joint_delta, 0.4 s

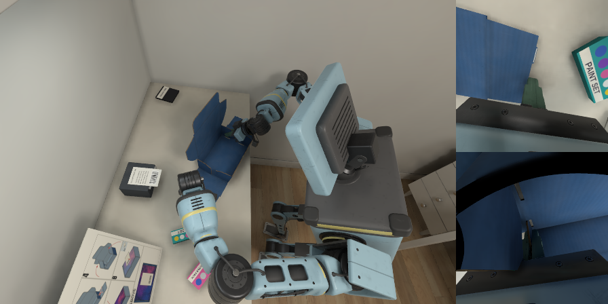R joints 126 55 -101 129 44 -81 91, 538 -246 31, 65 -12 -75, 18 98 0, 3. L joints 134 26 -108 84 -78 79 -135, 581 141 12, 0 0 -100, 18 98 0, 0. Torso joints 329. Base. Camera 447 405 863, 6 -55 -83, -96 -27 11

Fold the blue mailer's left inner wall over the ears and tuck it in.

R491500491502485501506497 L505492507499506507504500 B500500500
